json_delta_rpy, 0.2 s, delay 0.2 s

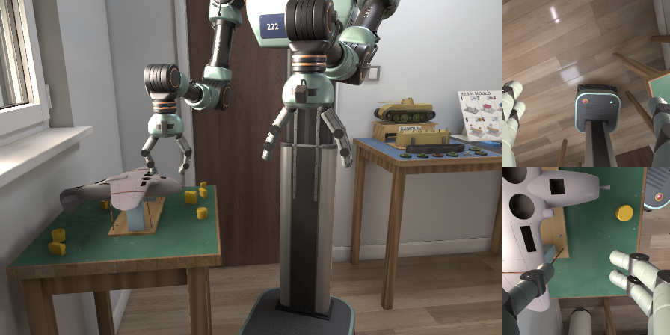R 441 -268 165, 0 0 -100, -43 90 0, 58, tips 0 -43 146, 12 33 147, -12 33 147. L 605 131 266, 0 0 -100, 0 -100 0, 126, tips 0 75 145, 12 -74 147, -12 -74 147. Base. Camera 1271 264 428, -91 -33 -26, -34 94 -1

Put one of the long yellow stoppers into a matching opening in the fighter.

{"right": {"position": {"x": -16.9, "y": 10.4, "z": -18.2}, "rotation": {"roll": 0.0, "pitch": 0.0, "yaw": 5.1}, "grip": 0.38, "thumb": {"thumb_x": 0.0, "thumb_y": -2.5, "thumb_z": 0.0}, "index": {"index_x": 0.0, "index_y": 0.1, "index_z": 0.0}, "middle": {"middle_x": 0.0, "middle_y": 0.1, "middle_z": 0.0}}}
